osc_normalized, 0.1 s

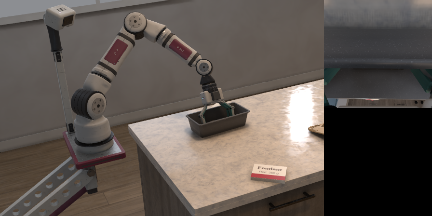R 792 -192 20, 1 -43 -90, 100 5 -1, 120. Camera 15 -1732 834, 30 87 -39, 93 -36 -8

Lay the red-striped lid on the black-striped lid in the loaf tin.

[-0.001, 0.000, 0.038, 0.000, 0.000, 0.000, -1.00]
